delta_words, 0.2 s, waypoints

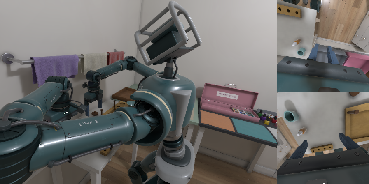R -225 422 729, 0 100 0, 37 0 93, 106. L -260 380 444, -1 100 1, -38 0 -93, 30. Base. Camera 586, 4 36 93, 99 -10 0

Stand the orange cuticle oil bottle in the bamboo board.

R left 10 down 4 near 19 close 5 L right 0 B500500500
